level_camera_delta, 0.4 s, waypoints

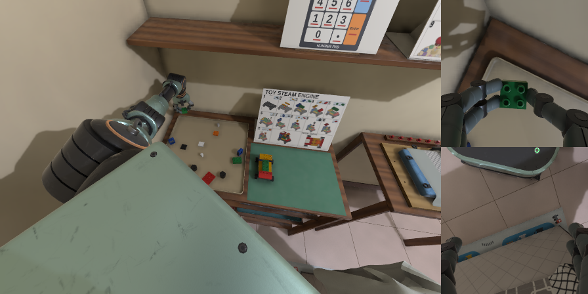R 274 997 -264, 0 100 0, 49 0 87, 126, tips 0 -75 146, 12 74 147, -12 74 147. L -215 679 728, -7 96 27, 97 0 24, 25, tips 0 21 144, 12 -22 146, -12 -22 146. Base. Head 44 56. Camera 1590, 0 83 56, 100 0 0

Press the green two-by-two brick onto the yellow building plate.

R499499499500500500500t500500500i500500500m500500500 L498499500500500500485t500476489i500521492m500520493 B504496485 E499500
